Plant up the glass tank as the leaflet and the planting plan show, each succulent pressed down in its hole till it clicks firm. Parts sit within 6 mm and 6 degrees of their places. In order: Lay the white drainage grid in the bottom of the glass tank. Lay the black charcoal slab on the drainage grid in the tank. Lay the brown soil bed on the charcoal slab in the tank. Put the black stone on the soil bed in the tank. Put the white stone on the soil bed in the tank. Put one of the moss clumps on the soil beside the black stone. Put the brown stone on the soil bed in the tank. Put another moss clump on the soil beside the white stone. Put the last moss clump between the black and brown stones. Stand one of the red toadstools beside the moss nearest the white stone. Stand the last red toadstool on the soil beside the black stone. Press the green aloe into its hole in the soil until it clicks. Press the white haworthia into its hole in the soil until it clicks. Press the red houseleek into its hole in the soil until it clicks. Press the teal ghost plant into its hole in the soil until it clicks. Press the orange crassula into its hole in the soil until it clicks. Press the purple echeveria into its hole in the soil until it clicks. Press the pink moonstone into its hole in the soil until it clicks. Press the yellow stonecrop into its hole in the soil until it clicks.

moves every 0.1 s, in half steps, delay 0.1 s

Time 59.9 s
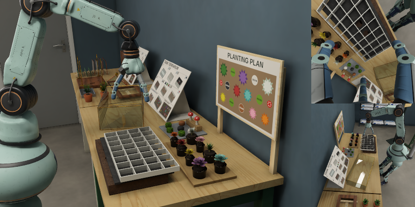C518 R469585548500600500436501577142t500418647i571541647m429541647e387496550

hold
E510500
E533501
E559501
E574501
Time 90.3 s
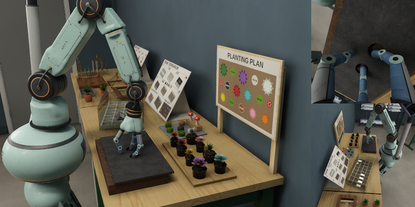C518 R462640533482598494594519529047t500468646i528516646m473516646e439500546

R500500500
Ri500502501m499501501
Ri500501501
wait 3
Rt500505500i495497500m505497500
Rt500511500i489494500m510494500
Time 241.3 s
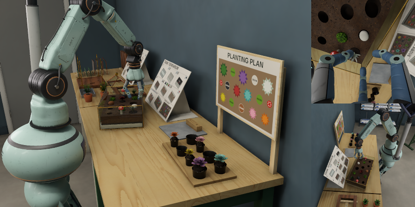C518 R465616642500600501600500495053t500465647i530517647m470517647e421497594

R555500410
R555500410498504500500
R555500408i501500500
R555502408498504498500
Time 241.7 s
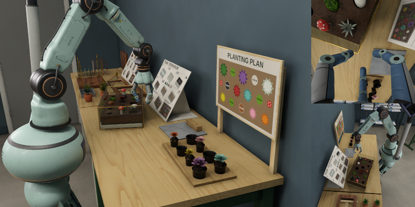C518 R477616623500600501600500492053t500465647i530517647m470517647e425495585

R555502408
R555502410498502500500
R555502410498504500500
R555504410
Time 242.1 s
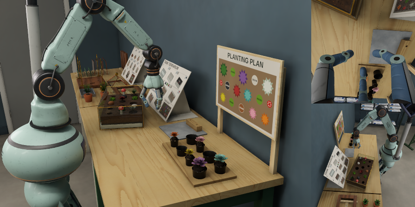C518 R489616603500600501599500490053t500465647i530517647m470517647e430496577

R555504410500502500500
R555504410500504500500
R555504408t500499500i501501500m499501500
R555506408498502498500
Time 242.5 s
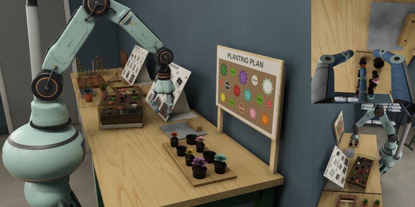C518 R501617583500600501599500487054t500465647i530517647m470517647e436498570

R555506408498504498500
R553506409
R553506411498502500500
R555506410498504500500
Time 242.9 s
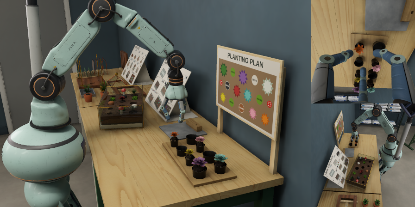C518 R513618563500600501599500485056t500464647i531518647m469518647e444503561

R555506408
R553506409498502498500
R553508409498504498500
R555508410
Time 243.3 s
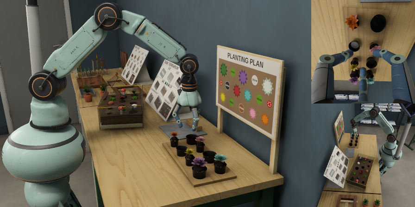C518 R525619544500600500599500483056t500464647i531518647m469518647e451510552

R555508410500502500500
R555508410500504500500
R555510410
R553510413498502498500
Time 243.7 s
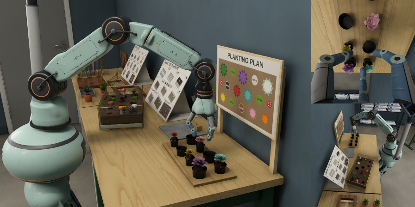C518 R537621524500600501598501480056t500464647i531518647m469518647e459522542

R548512419498502498500
R537512435
R525510457498502500500
R513504480
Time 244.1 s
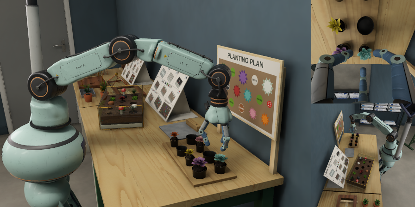C518 R547623508500600500598500479056t500464647i531518647m469518647e466538533

R505502495
hold
hold
R504514503
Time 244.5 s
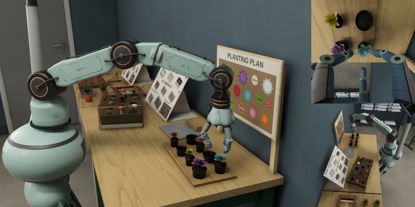C518 R548624507500600500598500478056t500464647i531518647m469518647e467543531

R505528505
R504536503
R502536500
R500530500
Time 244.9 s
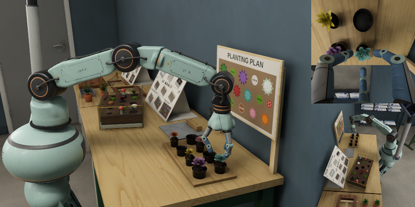C518 R549629507500600499598500478056t500464647i531518647m469518647e468545531

R500526500500500498500
R500516500
hold
R500500500
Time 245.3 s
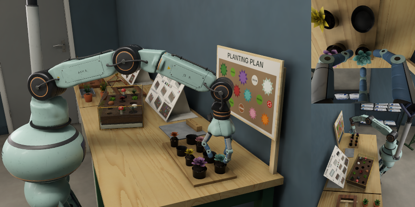C518 R549634507501600500598499479056t500464647i531518647m469518647e469548531

Rt500511500i490494500m509494500
Rt500504499i495497499m505497499
Rt500504500i497498500m503498500
Rt500505498i495497498m506497498
Rt500512496i487493495m513492495
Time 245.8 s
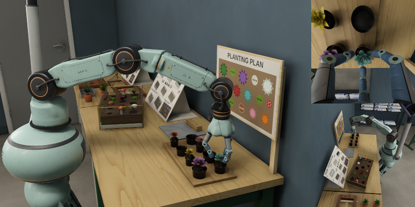C518 R549634507501600500598499479049t500468647i528516647m471517647e469547531

Rt500517494i480489491m520488491
Ri480488491m520488491
hold
hold
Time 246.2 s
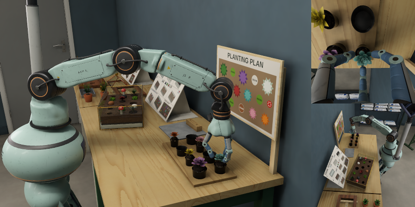C518 R549634507501600500598499479046t500470646i527516646m472516646e469547531

R500478500
R500456502
R492450511
R484456524
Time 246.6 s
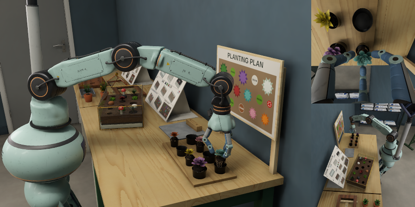C518 R549628507501600500598499478046t500470646i527516646m472516646e468545531

R468458548500502502500
R454460570500504502500
R444464582500506500500
R442470586
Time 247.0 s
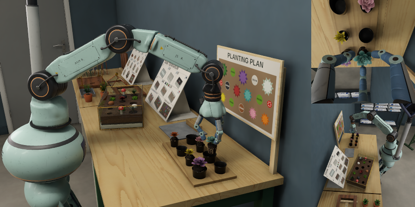C518 R541619519501600499597499477046t500470646i527516646m473516646e463529537

R441472590502504502500
R441476590502504502500
R439476589502504502500
R439478589502504502500
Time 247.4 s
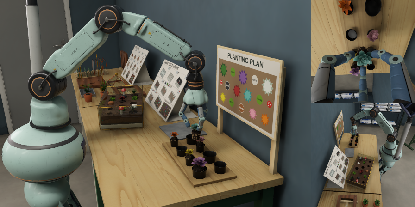C518 R527614538501600499596499474046t500470646i527516646m473516646e453513548

R441480590500504500500
R441482590500504500500
R439480591502504502500
R441482590502504502500
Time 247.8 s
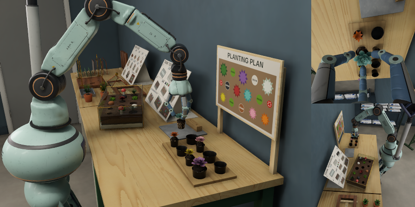C518 R514610558502600499596498471046t500470646i527516646m473516646e442501557

R441484592502506502500
R441486592
R439486591502504500500
R439486591502504500500
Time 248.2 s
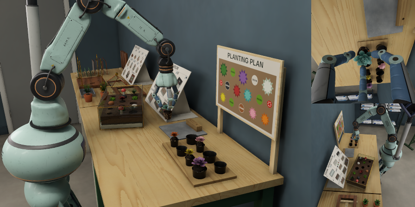C518 R501607577501600500595499468046t500470646i527516646m473516646e432495565

R439488591500504502500
R441490592500504502500
R441490590502504502500
R441490590502504500500
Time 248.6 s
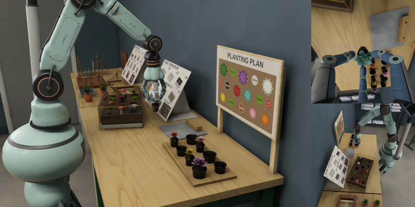C518 R487604597501600499594499465046t500470646i527516646m473516646e423491571

R439494591502504500500
R439494591502504502500i481489493m521490492
R438496593502504502500
R438498593502504500500
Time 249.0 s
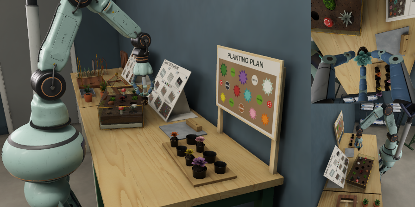C518 R473603617501600499592499462046t500470646i527516646m473516646e417489576

R441500592502504500500
R441504592502504502500
R438508593502504502500
R439510591502504500500
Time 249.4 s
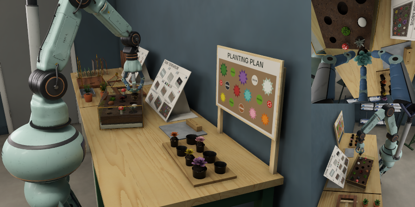C518 R460603637501600500591499459046t500470646i527516646m473516646e414490584

R441514590502504500500
R441522590502504502500i480489492m520488492
R446536582502504502500
R452546573502504500500
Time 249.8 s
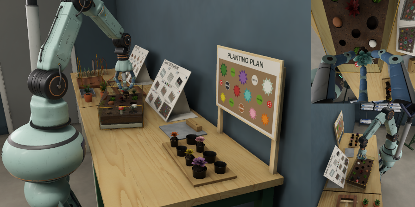C518 R447607656501600500590499456046t500470646i527516646m473516646e412493594

R468550549
R484544524502502500500
R495528507
hold
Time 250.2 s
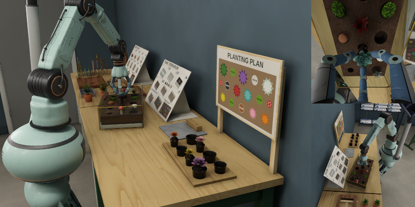C518 R441617665501600500589500454046t500470646i527516646m473516646e412499604

R500500500
hold
R500502500
R500514500
R500526500
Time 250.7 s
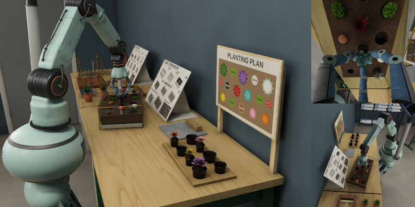C518 R441617665501600501589500454046t500470646i527516646m473516646e413499605

R500532500
R502532500
R500530500
R500528500
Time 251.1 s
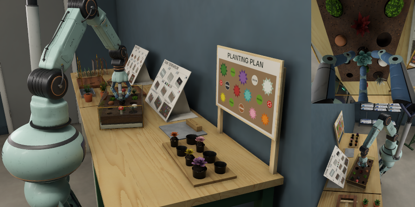C518 R441623665500600501589500454046t500470646i527516646m473516646e414502608

R500524500
R500518500
R500516500
R500520500
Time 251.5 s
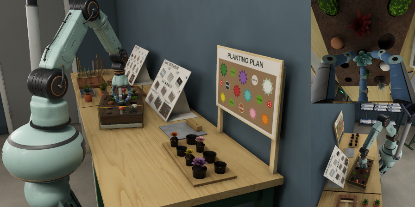C518 R441628665501600501589500454046t500470646i527516646m473516646e415504610

R500520500
R500520500
R502514500
R502506500
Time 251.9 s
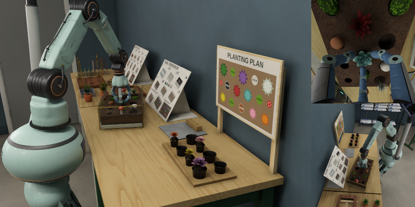C518 R441628665501600501589500454046t500470646i526515646m473516646e415504610

R502500500
R502496498
R502494498
hold
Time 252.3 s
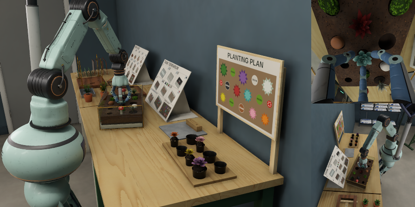C518 R441628665501600501589500454046t500469646i527515646m473516646e415504610

hold
R500500500
hold
hold
hold
Rt500510497i488494496m512493496
Rt500502500i498499500m502499500
Rt500498500i501501500m499501500
Rt500498500i502501500m498501500
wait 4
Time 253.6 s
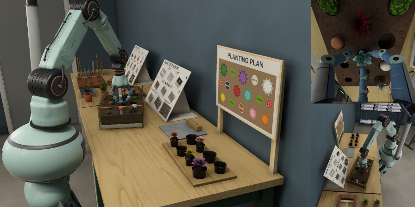C518 R441628665501600501589500454051t500466647i529516646m470517647e415504610

R500476500
R503454496500498500500
R516450478500490500500
R529460456500482500500
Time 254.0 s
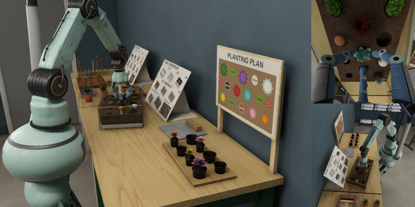C518 R441622664501600501590500456051t500466647i529516646m470517647e414501607

R543472436500476500500t500499500i500501500
R551480423498472500500
R556488416498470500500
R558492414498470500500
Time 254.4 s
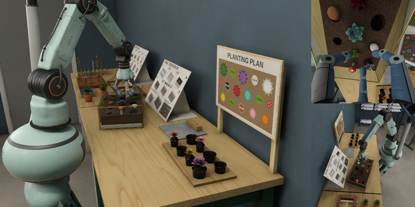C518 R451616650501600501596500473052t500466647i529517646m470517647e415496597

R558496414498470500500t500501500
R558500414500470500500
R559502412500470500500
R556502414498470500500
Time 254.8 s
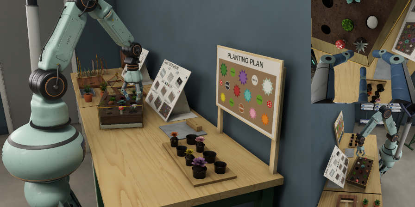C518 R464616631500600501600500496052t500466647i529517646m470517647e419493588

R556504416498470500500
R556506416498470498500
R558506414498470498500
R556506416498470500500m501500500
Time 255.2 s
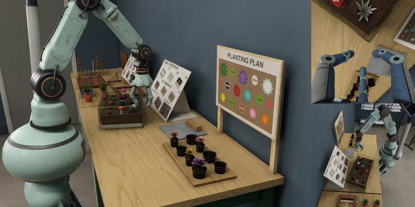C518 R476616613500600501598500518052t500467647i529517646m470517647e424493580

R558508414498470500500
R558510414498470498500
R556510416498470498500
R556510416498470500500
